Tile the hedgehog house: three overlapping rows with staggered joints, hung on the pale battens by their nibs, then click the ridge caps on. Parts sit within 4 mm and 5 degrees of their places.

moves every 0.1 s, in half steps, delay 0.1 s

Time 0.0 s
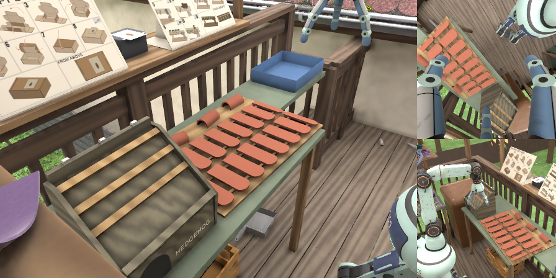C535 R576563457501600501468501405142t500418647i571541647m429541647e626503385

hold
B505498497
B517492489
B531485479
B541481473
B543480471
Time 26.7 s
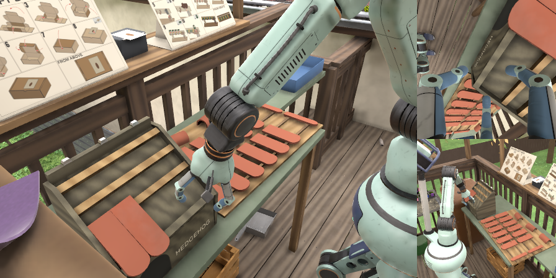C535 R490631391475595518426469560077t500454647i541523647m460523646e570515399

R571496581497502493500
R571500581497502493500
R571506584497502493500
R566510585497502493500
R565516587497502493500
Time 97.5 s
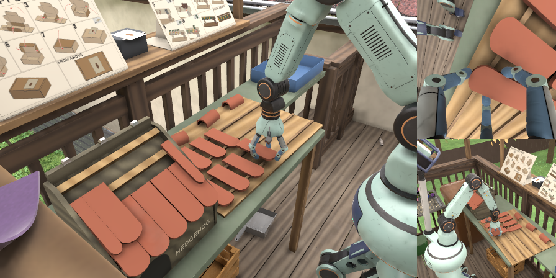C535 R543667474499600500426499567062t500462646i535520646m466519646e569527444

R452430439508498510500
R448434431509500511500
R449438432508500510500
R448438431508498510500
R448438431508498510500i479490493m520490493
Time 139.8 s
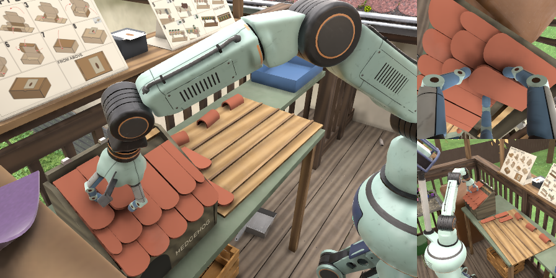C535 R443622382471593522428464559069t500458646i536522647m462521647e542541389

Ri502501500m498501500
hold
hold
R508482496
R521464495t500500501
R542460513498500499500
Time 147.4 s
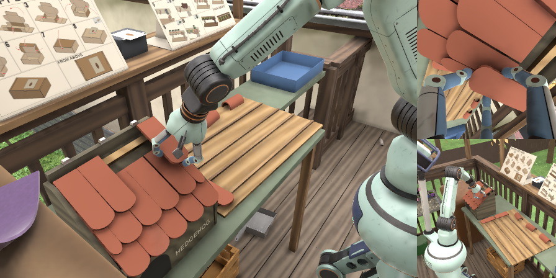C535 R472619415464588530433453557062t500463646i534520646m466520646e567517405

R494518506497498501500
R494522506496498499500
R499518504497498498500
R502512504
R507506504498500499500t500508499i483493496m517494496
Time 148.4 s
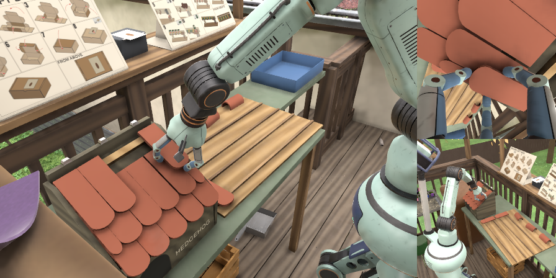C535 R472624417465590527431456558066t500461646i537521646m464521646e565518406

Rt500494500i504502500m496502500
Ri502500500m498501500
hold
hold
R509482494
R518466491500496500500
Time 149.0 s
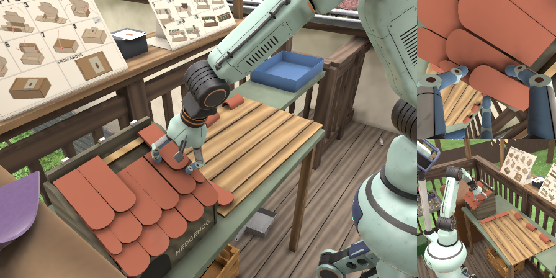C535 R472624417465590527431456558077t500454646i541523646m460523646e565518406

R532460502502486497500
R542466516503474492500
R541476528503466492500
R538488533504464491500
R534494535504464491500
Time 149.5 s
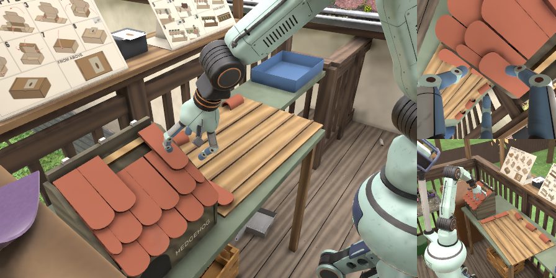C535 R480616419464591522421458544077t500454646i541523646m460523646e576512408

R534496535504464491500
R534498532504464491500
R532502528504464491500
R527508525504462491500
R524516521504462491500
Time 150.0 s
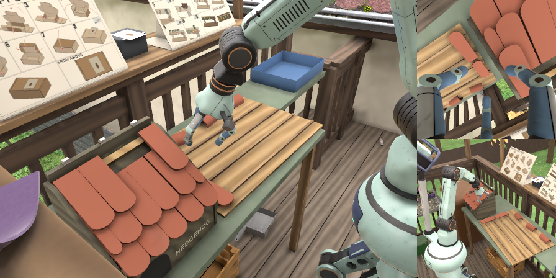C535 R489615428466593514408464514077t500454646i541523646m460523646e583509411

R520520516504464491500
R519524515505464489500
R517530511505464489500
R513534509504464491500
R513536506504464491500
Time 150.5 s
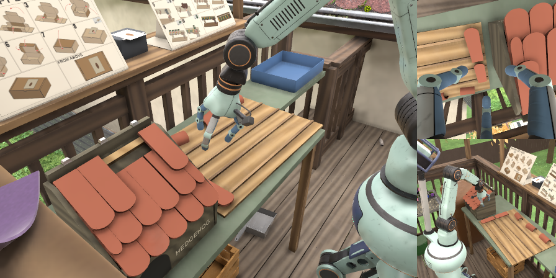C535 R495621432471596506406473480077t500454646i541523646m460523646e582510413

R511540505504462491500
R509544501504462491500
R507544500504464491500
R506546499504464491500
R504550498504464491500
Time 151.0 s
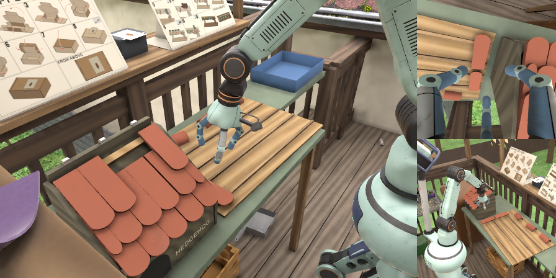C535 R498632433479598501417482448077t500454646i541523646m460523646e575513416

R504550498503466492500
R505552496503464492500
R505552496504464491500
R503550495504464491500
R503550495504464491500
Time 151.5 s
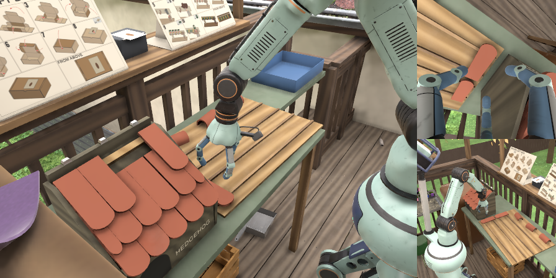C535 R500646432488599498438491422077t500454646i541523646m460523646e565520419

R505550496504464491500
R505550496504464491500
R503550495503466492500
R502544497504472493500
R502534497503476495500
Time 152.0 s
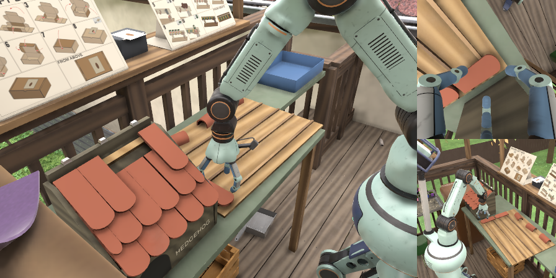C535 R501660431497600498467498406077t500454646i541523646m460523646e555528420

R501518498501486498500
hold
R502500501500500500500
hold
hold
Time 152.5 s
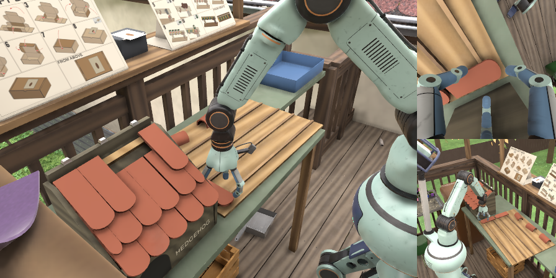C535 R502665430500600500478500402077t500454646i541523646m460523646e551531420

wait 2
R498514499
R497532498
R497540498
R498538499t500506500i495497500m505497500
R498530499t500501500i498499500m502499500
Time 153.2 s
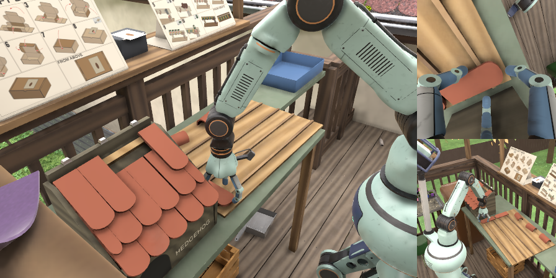C535 R501671430500600500478500402077t500454646i540523646m460523646e548535421

R500522500t500506500i492495499m508495499
R500512500i496498500m504498500
Ri496498500m504498500
R500500500i496498500m504498500
Rt500509498i488493497m511493497
R500498500t500515496i481489494m519489494
R502484504t500515497i480489494m519488494
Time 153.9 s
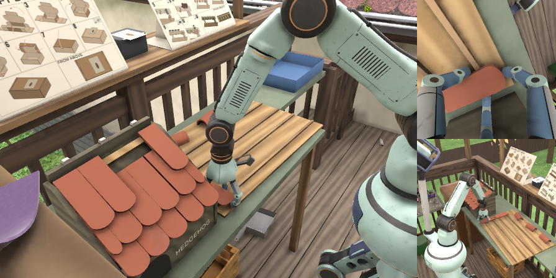C535 R501675430500600500478500402065t500459646i535520646m466520646e545538421

R506464509i482490494
R513444516502500501500t500515497
R515426520503500502500
R504412515506498506500i483490495
R493404507509498511500
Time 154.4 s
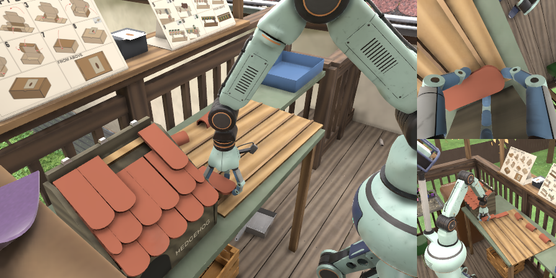C535 R503664433499600501478500402062t500460646i533519646m466519646e553530421

R487400501511498512500
R486398500511498512500
R484400502513498513500
R484400502513498513500
R478402493511498512500
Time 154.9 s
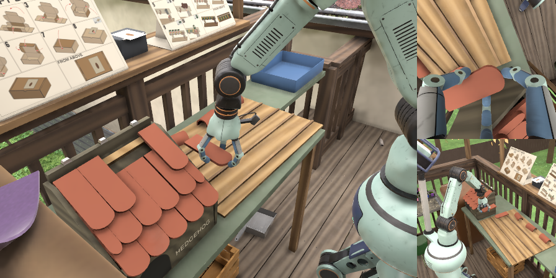C535 R500637434487599510480508402062t500460646i533519646m466519646e571516415

R471406485511498512500
R458420469511498512500
R444436455509500511500
R434460441507500507500
R429482433506498506500
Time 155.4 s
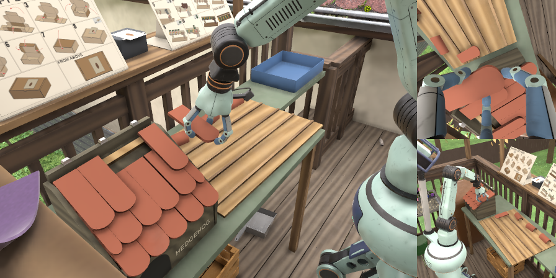C535 R490613428476595520480515403062t500460646i533519646m466519646e580510410

R427494429
R428502428502500504500
R431508430502500504500
R435514435
R455522455501500503500
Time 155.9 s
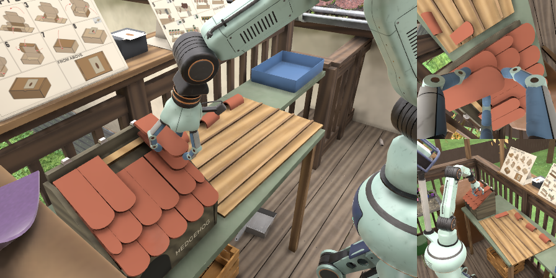C535 R470612410473593523479518404062t500460646i533519646m466519646e566517404

R477528477
R491518492
hold
Rt500515496m518488494
hold
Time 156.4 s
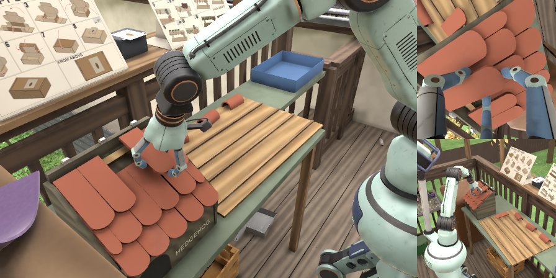C535 R464617403472593524479518404062t500460646i533519646m466520646e559522401

hold
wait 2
R495508504
R492518509503500499500
R491522511
R493520507501502498500
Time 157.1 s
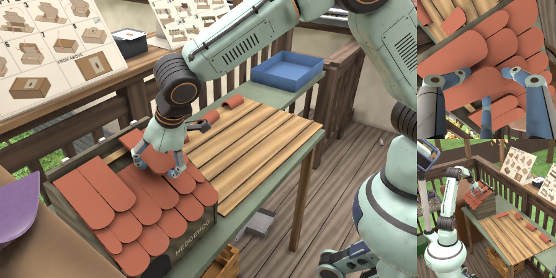C535 R463619404472593524479519404062t500460646i533519646m466519646e558523401

R501514506
R506506506t500511497i487492496m513490496
R505502503t500504499i496497499m505497499
Rt500499500i501501500m499500500
Rt500497500i502502500m497501500
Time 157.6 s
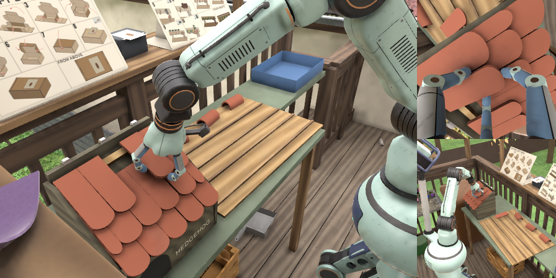C535 R463622406473593525479519404063t500459646i533519646m466520646e556524401

Rt500495500i504503500m496502500
Rt500494500i506504500m495502500
Rt500494500m496502500
Rt500497501i503502501
hold
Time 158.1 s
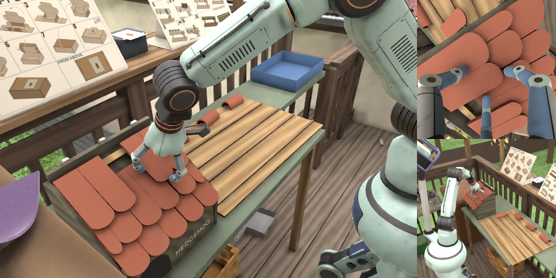C535 R463622406473593525479519404077t500452646i540523646m460523646e556524401

hold
hold
R508484496
R516468494498500499500t500501500
R535460509497500498500
R552464530496500495500
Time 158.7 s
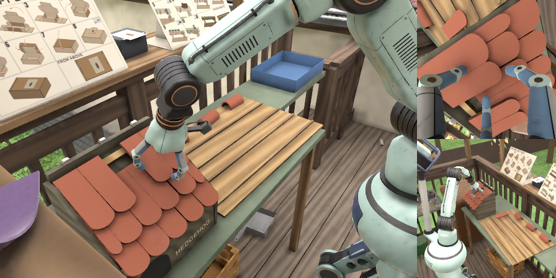C535 R464619405474593525479519404078t500452647i540523647m459523646e559522401

R564476555494500494500
R569488570494500494500
R570492576494502494500
R570496578494502491500
R563506581492500490500
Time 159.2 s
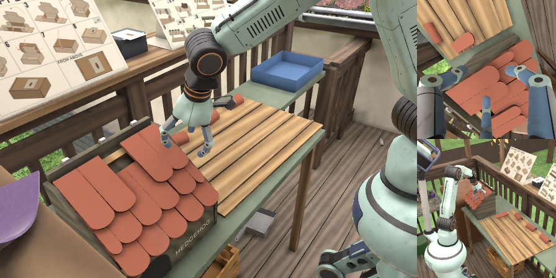C535 R481613419478595520479515403077t500453647i540523647m459523646e573513408

R551522582492500490500
R527544578492502490500
R504566573491502489500
R481578557492502490500
R464584543494502491500
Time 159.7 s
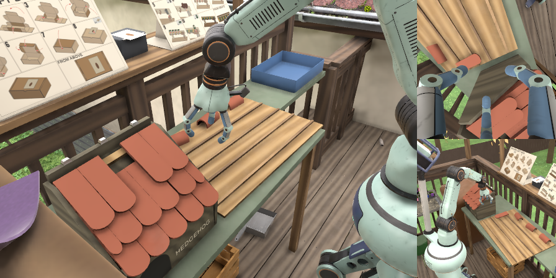C535 R492622440487598512479509403077t500453647i540523647m459523646e573514416

R455586535493500493500
R453586534493500493500
R453588534494502494500
R452588533494502494500
R453586531493500496500
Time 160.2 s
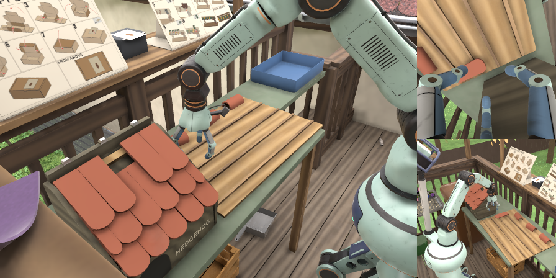C535 R481645451495600505479504402077t500453647i540523647m459523646e552532425

R456582530493500496500
R466566523495500497500
R476544515497500498500
R487520508
hold
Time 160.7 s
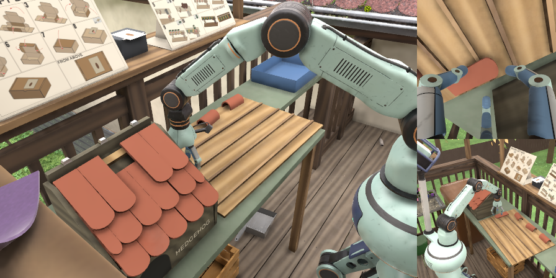C535 R471664458500600500479500402077t500453647i540523647m459523646e539553432

R500500500
hold
hold
hold
hold
R502516501
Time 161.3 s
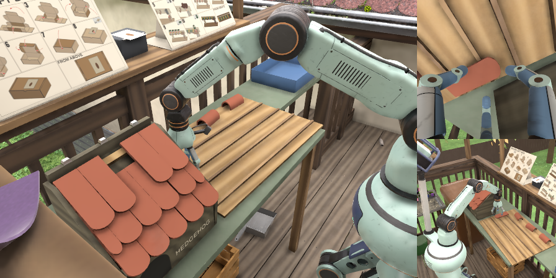C535 R471665458500600500479500402077t500453647i540523647m459523646e538553432

R502532501
R502538501
R499536502t500506500i495497500m505497501
R500530500t500502500i498499500m502499501
R500522500t500507499i491495499m509495499
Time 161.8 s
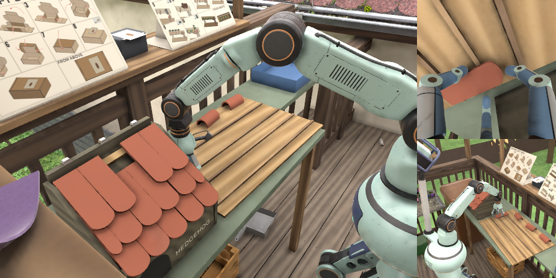C535 R471672458500600499479499402075t500454647i540523647m460523646e537558433

R500512500t500506500i495497500m505498500
R500506500501502498500m505498500
Rt500504499i495497499m505497499
R501502498500500500500t500509497i487492496m513492496
Rt500515495i480488493m520487493
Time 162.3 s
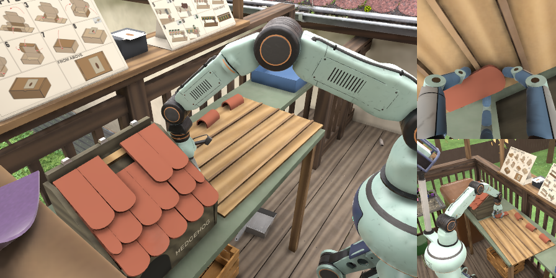C535 R471675458500600500478500402065t500459647i535521647m465521647e536560433

Rt500516496
R502498501
R504482505
R507464507
R514442507502500501500i482490495
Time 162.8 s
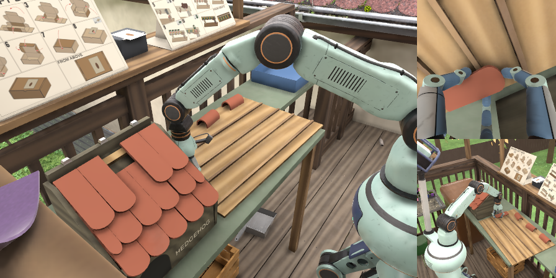C535 R472673459500600500478500402062t500460646i533519646m466520646e536559434

R521424505502498504500
R529414488503498509500
R535410470505498511500
R537408460507498512500
R536410457505496513500
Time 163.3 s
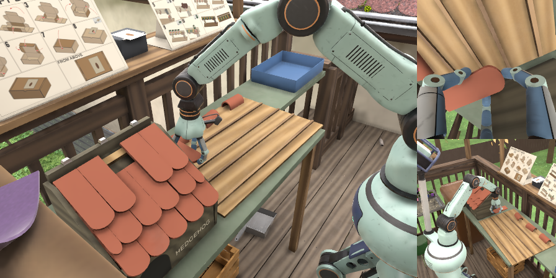C535 R480649454492600504480502402062t500460646i533519646m466520646e550535428

R537412460504496512500
R537412460504498512500
R536410457505498513500
R536412454505496513500
R527416449505496513500
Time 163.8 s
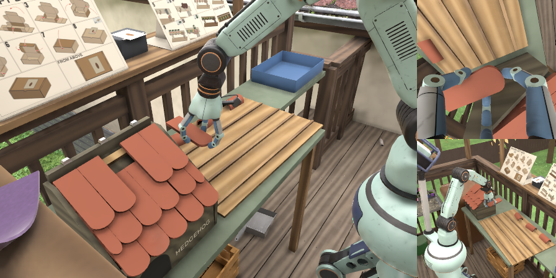C535 R488627444480598508482504402062t500460646i533519646m466520646e567518420

R514420444505498513500
R492434432505498511500
R470450422503498509500
R450474420
R435490420501498503500
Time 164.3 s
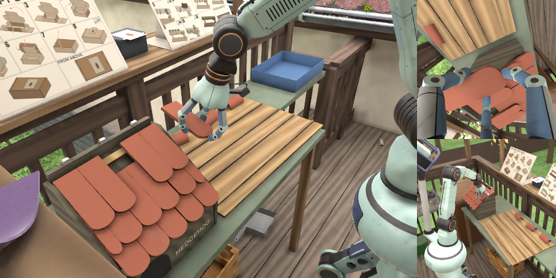C535 R486610426469594512483507402062t500460646i533519646m466520646e583509411

R429502423501498503500
R429506426501500506500
R428506425m519487494
R429506426501498503500
R430510429501498503500
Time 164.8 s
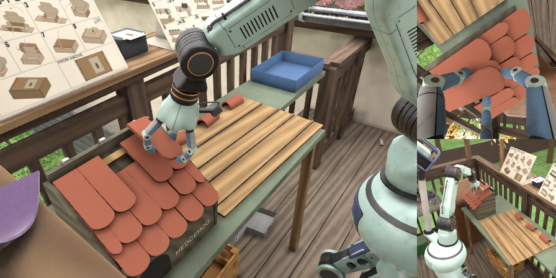C535 R467610405467594513484508402062t500460646i533519646m466519646e569516405

R434516434
R455524455499500504500
R478530476
R493518493
R498506499
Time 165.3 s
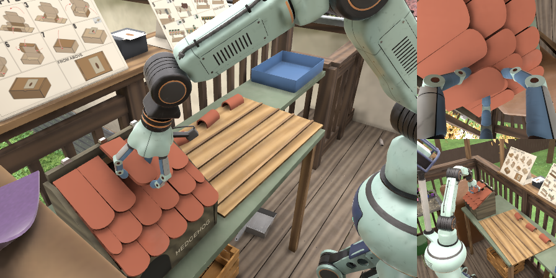C535 R455616393466593513484507402062t500460646i532519646m466519646e556525399

R500500500
hold
hold
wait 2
R497508505502498497500
R492518509506498492500
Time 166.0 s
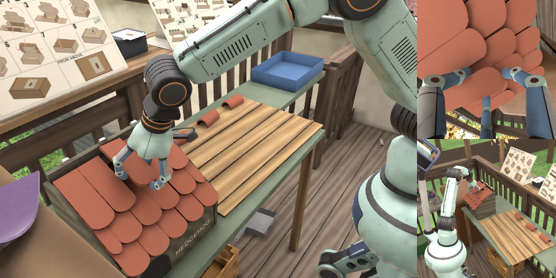C535 R454617393466593513485508401062t500460646i532519646m466519646e555526399

R490520508509502489500
R492514504512504489500
R497508501513504492500
R501508498508504496500t500512498i487492497m514490496
Rt500504499i496497499m505497499
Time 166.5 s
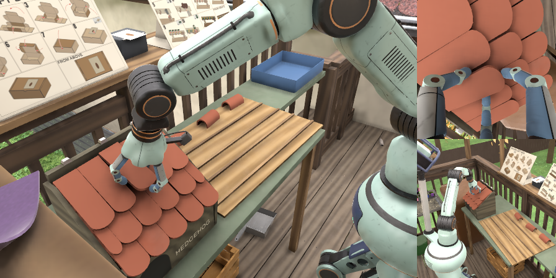C535 R453621394474594521484518403062t500460646i533519646m466519646e550531397

Rt500499500i501500500m499501500
Rt500497500i503502500m497502500
Rt500496500i504503500m496502500
Rt500495500i506504500m495503500
Rt500497500i505502500m497502500
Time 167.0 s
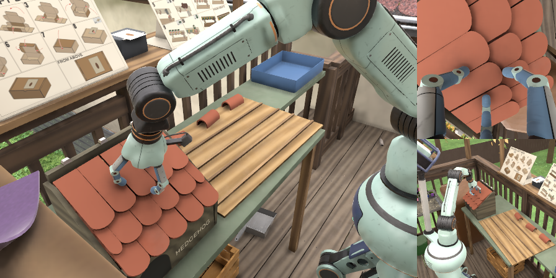C535 R453621394475594522483518403072t500455646i537522646m461522646e549531396

hold
hold
hold
R507484493
R517466492t500494500i505503500m495503500
R537462510498504499500t500492500i507504500m493504500
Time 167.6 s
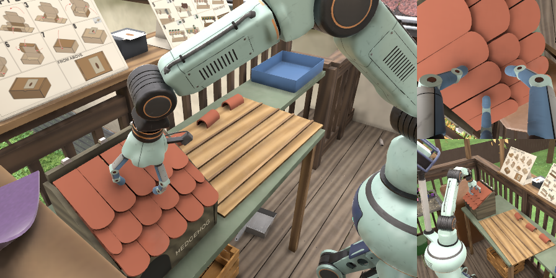C535 R454619393474594522483518403077t500453646i540523646m460523646e550531396

R554466534497510498500
R565476558495514497500t500497500
R572488572493518496500
R571494577493518496500
R570494578495518497500
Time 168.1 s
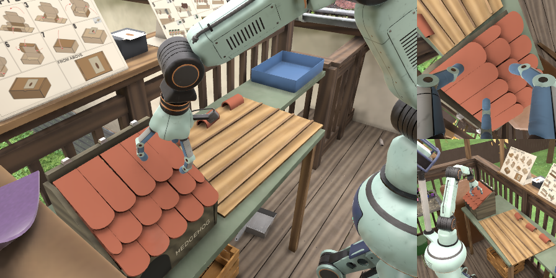C535 R472612409479596520470514405091t500446646i547527646m453527646e565518404

R570494578495518497500
R570496578495518497500
R568500582495518497500
R561506585493518496500
R555514587493518496500
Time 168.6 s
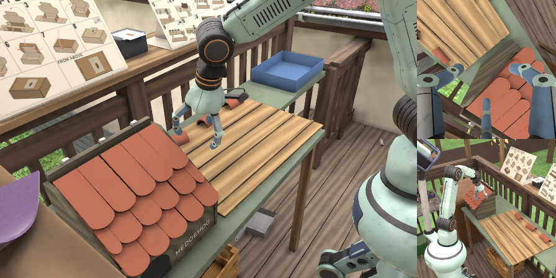C535 R490612428484597518457510410092t500446646i547527646m453527646e576512410

R551522590495518497500
R545530591495518497500
R538536591495516497500
R532540592497516498500
R528544591497516498500
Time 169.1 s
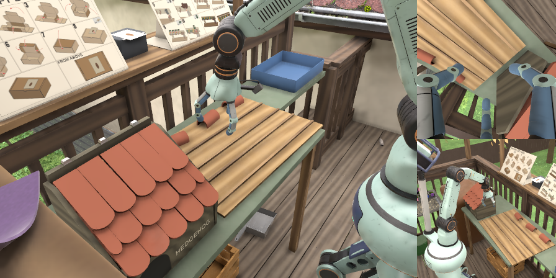C535 R503621455489598514442505419092t500446646i547527646m453527646e578512419

R528546591495516497500
R528544591495516497500
R528544591497516498500
R530546592497518498500
R530546592497518498500
